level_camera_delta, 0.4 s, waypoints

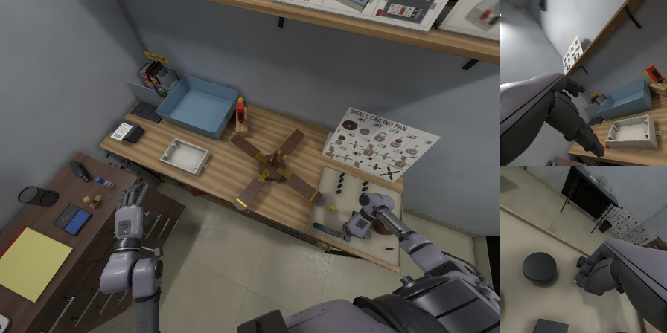R 500 892 48, 0 100 0, -55 0 -84, 0, tips 15 43 123, 21 50 125, 5 46 123, -12 42 58, -28 39 53. L -355 587 128, -10 71 70, 10 71 -70, 96, tips 15 12 123, 26 -105 124, 5 -106 125, -16 -106 122, -40 -102 103. Base. Head -18 66. Camera 915, 0 91 41, 100 0 0

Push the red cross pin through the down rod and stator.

R504501509500500500500t502518492i499489495m500495497r500501498l500500500 L500499500499500500500t500500500i500500500m500500500 B500500500 E501500
